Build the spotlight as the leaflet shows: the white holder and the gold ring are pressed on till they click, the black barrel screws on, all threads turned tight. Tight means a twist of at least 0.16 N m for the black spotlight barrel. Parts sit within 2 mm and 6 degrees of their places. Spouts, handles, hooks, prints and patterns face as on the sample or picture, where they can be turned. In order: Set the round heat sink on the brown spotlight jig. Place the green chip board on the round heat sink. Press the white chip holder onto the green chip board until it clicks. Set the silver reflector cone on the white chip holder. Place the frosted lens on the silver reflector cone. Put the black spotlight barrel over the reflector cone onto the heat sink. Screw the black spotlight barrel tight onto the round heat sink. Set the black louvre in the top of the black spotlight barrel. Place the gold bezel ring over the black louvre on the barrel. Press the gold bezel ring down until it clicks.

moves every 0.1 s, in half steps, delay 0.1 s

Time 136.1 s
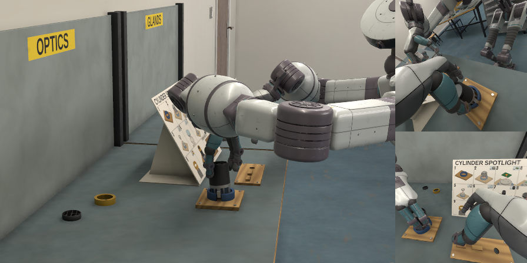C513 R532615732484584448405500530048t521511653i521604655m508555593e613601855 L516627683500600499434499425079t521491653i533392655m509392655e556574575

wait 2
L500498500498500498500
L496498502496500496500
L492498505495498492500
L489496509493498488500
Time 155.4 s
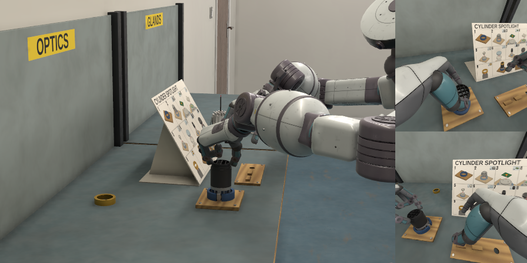C513 R532615732484584448405500530048t521511653i521604655m508555593e613601855 L515621682513584553597499478031t523478653i522410655m509444579e592576547

R482464473498504500500 Lm500502509
R465458452498508500500 Lt499504500m500502509
R448470433500510500500e412482432 L498490498t499500500m500500507
R439488422500510500500e411486422 L498478498m500499505
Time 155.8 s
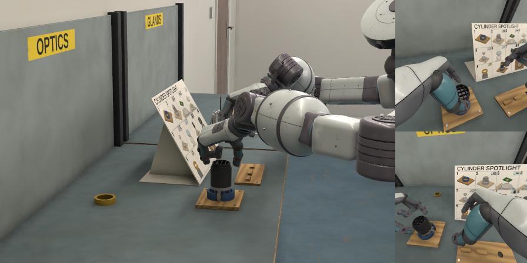C513 R528608727482583447406501533048t521511653i521604655m508555593e604598849 L515621682513584553597499478042t522486653i521400655m509446587e592576548

R433504420498512500500e415498415 L500462496500498500500t500499500
R429512423498514502500e423504415 L499452490500494500500m500500502
R424518429500514502500e433508418 L490448463500486500500
R420522435500514502500e441508418 L484452433500476500500
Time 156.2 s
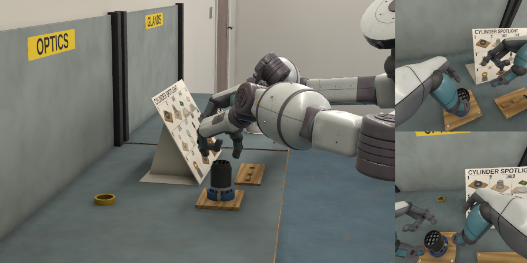C513 R513607710478583448409501541048t521511653i521604655m508555593e586597831 L515613681512584553598499480042t521485653i521400655m509446592e593575547

R416528439498516502500e449510421 L481458417500468502500
R413532446498516504500e455512421 L479466415500466502500
R411534454498516504500e462514428 L477474418500466500500
R408536462498516502500e466514428 L479478423500464500500
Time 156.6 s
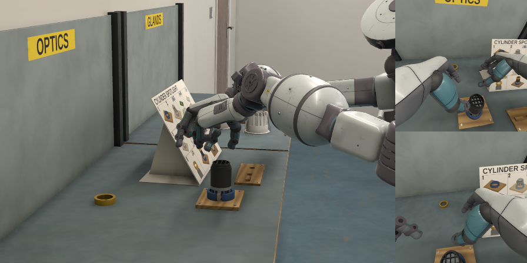C513 R495613696472582451414501551048t521511653i521604655m508555593e574599814 L511604664499584555600500501042t521485653i521400655m509446593e604579542

R406538468498516502500e470514430 L479480423498464500500
R405540474498516504500e474514432 L479482423498464500500
R403542480500514504500e478512436 L479482423498464500500
R403542484500514502500e478510433 L479484423498464500500
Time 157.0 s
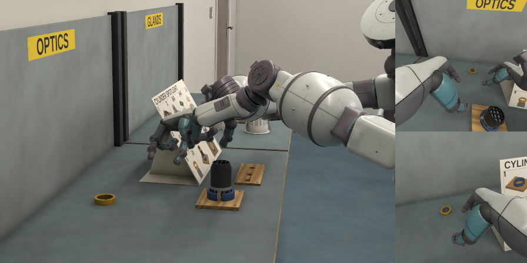C513 R474621689466582453420502560048t521511653i521604655m508555593e567601798 L506599647485584552596500528042t521485653i521400655m509446593e612582540

R403544488498514502500e482510433 L475486418498464500500e522498493
R404546490498512504500e484510433 L473486416498464502500e520490493
R412546490500510504500e484492439 L475488420498468500500
R424544491500510502500e481464445 L476492428500474500500
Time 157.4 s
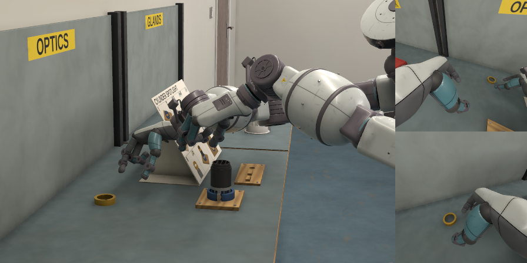C513 R453630686462581456426502567048t521511653i521604655m508555593e563603783 L500596629471584546585500553042t521485653i521400655m509446593e617583539

R446532495e486458463 L481498447500484500500
R470522498500504504500e493478480 L486502469498490500500
R488512501 L493502490
R496504504
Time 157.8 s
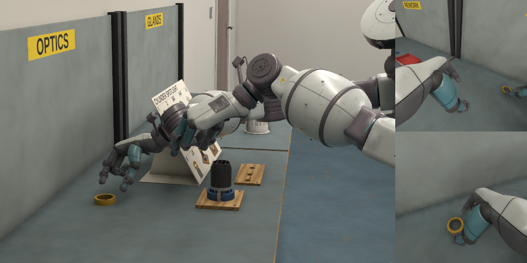C513 R441637684459581458429501571048t521511653i521604655m508555593e560596774 L496595616466584542577499564042t521485653i521400655m509446593e619583538

R498500502500500500500
R500500500
hold
R494510496
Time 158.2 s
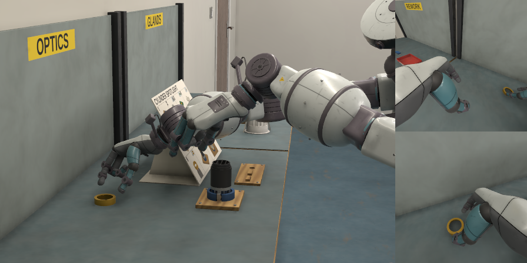C513 R441638684459581458429501571048t521511653i521604655m508555593e560596773 L496595616465584541576500564042t521485653i521400655m509446593e618583538

R489520491
R485530485
R483534483t500501500
R487526487t500505500i500497500
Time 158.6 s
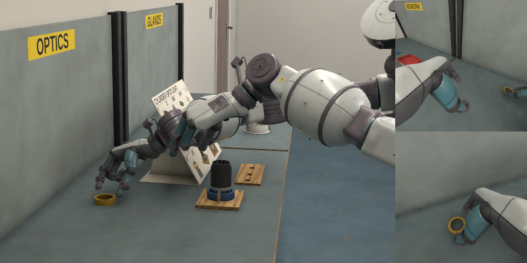C513 R439642682459581458429501571048t521511653i521604655m508555593e560598770 L496595616465584541576500564042t521485653i521400655m509446593e618583538

R493514492
R496506496i500497500
Rt500504500i500496500
Rt500504500
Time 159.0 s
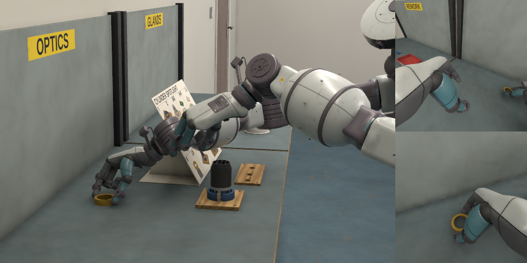C513 R436646680459581458429501571043t521515653i521602655m508555593e560600766 L496595616465584541576500564042t521485653i521400655m509446593e618583538

Rt500504500i500496500
Rt500504500i500495500
Rt500504500i500495500
Rt500499500i500499500
Rt500504499i500495499m500500499
Rt500510499i501490499m500499496
R502488500t501515498i502486498
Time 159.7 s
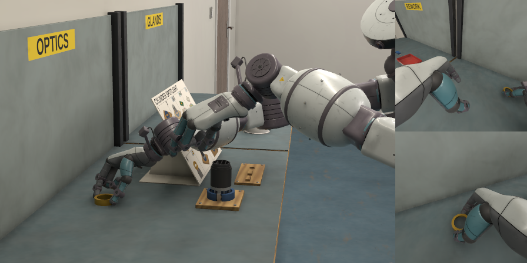C513 R436646680459581458429501571036t521519653i521596655m508555592e560600766 L496595616465584541576500564042t521485653i521400655m509446593e618583538

R506474500500498500500m500500496e497482510
R522456503500496500500t501515498i502485498m500500496e498474530
R540444505500492500500m500500496e501474548
R564440506500488500500m500500496e506476566
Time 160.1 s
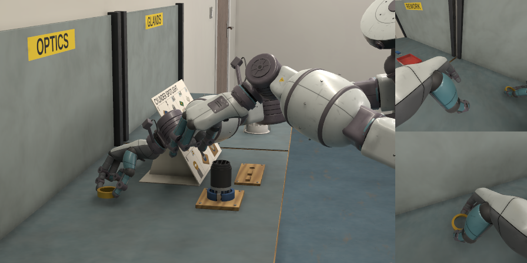C513 R440639680459581457428501569033t521521653i522595655m508554587e560597769 L496595616466584541576500564042t521485653i521400655m509446593e618583538

R580440507500486500500m500500496e511478577
R590446508500484498500e515482579
R594454506500484498500m500500496e517484575
R596460506500482498500e519482573
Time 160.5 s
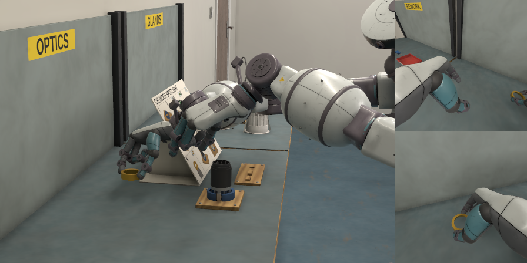C513 R457627682463580453421500562033t521521653i522595655m508554582e562593784 L496595616465584541577500564042t521485653i521400655m509446593e618583538

R596462506500480498500e522486569
R598466506500480498500m500501498e522490564
R600470506500480498500e522488560
R602474506500482498500e524488560
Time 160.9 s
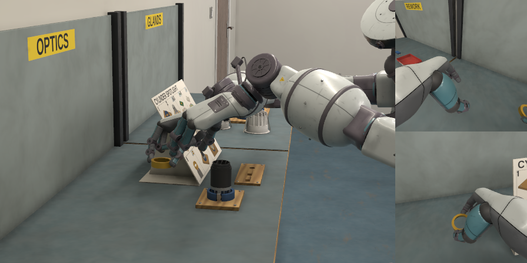C513 R479619683470580449414500551034t521521653i522595655m508555579e566590799 L496595616465584541577500564042t521485653i521400655m509446593e618583538

R602476506500482498500e525490556
R602478506500482498500e525492552
R602482506500484498500e523494546
R594492506500486498500e522498539
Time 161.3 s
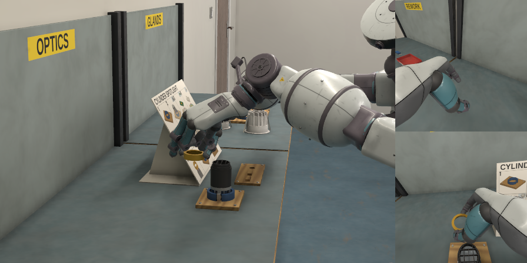C513 R501613684476580445408500540034t521521653i522595655m508555579e572588811 L496595616465584541577500564042t521485653i521400655m509446593e618583538

R582502505500488498500e518502529
R556510502500492498500e513506521
R530516500500494498500
R512512499
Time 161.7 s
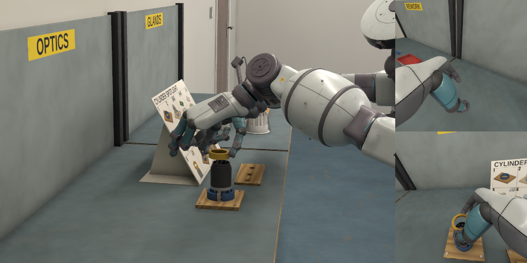C513 R516614685480580444406500534034t521521653i522595655m508555579e575588818 L496595616465584541576500564042t521485653i521400655m509446593e618583538

hold
R500500500500500498500
hold
R500502500t502515498m500501500
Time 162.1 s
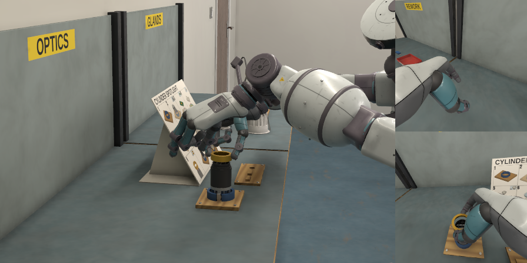C513 R517615685481581444405501533034t521521653i522595655m508555579e576589819 L496595616465584541576500564042t521485653i521400655m509446593e618583538

R500508500
R500514500
R502518500
R500518500
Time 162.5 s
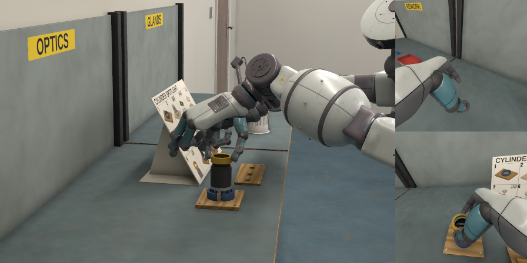C513 R517617685481581444405501533034t522521653i522595655m508556579e576590819 L496595616465584541576500564042t521485653i521400655m509446593e618583538

R500516500
R500512500
R500508500
hold
